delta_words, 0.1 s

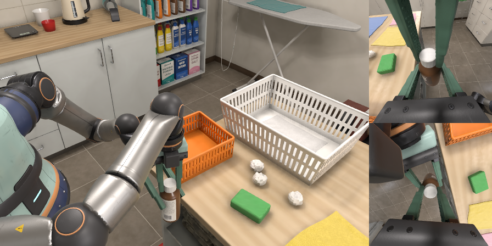R -38 568 515, -1 100 0, 97 1 26, 32. L -36 615 511, 53 55 -64, -77 -1 -64, 51. Camera 731, 0 59 81, 100 0 0

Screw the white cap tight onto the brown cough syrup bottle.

R right 1 down 2 away 3 cw 28 close 3 L left 1 up 3 near 3 tipright 1 close 10
